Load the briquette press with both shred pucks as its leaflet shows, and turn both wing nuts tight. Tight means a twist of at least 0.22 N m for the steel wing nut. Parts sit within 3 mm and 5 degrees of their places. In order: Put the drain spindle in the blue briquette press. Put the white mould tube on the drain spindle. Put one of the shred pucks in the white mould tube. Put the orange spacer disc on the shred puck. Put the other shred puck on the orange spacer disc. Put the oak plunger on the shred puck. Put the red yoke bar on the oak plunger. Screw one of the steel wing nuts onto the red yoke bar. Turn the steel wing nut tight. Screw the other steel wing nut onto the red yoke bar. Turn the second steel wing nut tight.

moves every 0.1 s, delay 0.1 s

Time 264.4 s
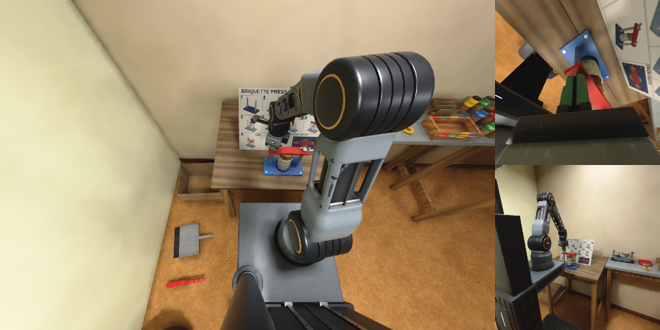C562 R528651351500600500551500586003e537539294 E500562

R500502500500549500500
R500502500500530500500
R500502500500511500500
hold
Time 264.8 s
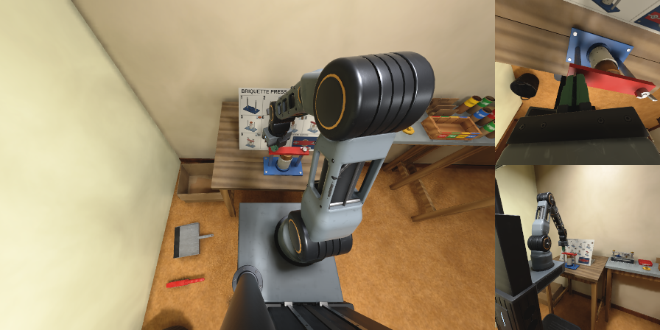C562 R528651351500600500593500537003e537539294 E500562

hold
R500502500500500500540
R500502500500499500540
R500502500500498500540
R500502500500494500540
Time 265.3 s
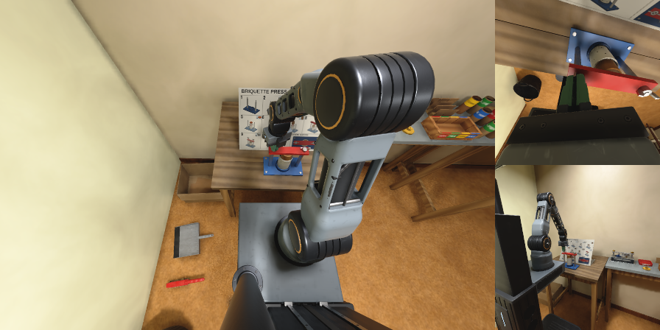C562 R528651351500600500593500536003e537539294 E500562

R500501500500476500540
R500500500500457500535
R500500500500448501500
R500500500500446501500
